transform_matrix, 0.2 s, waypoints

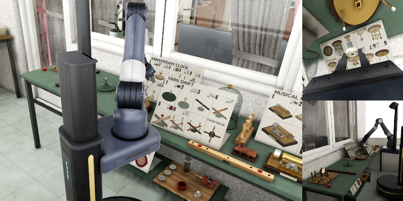R 476 377 927, 59 10 -80, -19 98 -1, 36. Base. Camera -497 -780 1529, 58 68 -44, 78 -62 6
matrix: -0.788 -0.187 0.587 0.476 -0.155 0.982 0.105 0.377 -0.596 -0.009 -0.803 0.927; gripper: 0.036
base: 0.000 0.000 0.000

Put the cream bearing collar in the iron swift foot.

matrix: -0.788 -0.187 0.587 0.477 -0.155 0.982 0.104 0.376 -0.596 -0.009 -0.803 0.927; gripper: 0.027
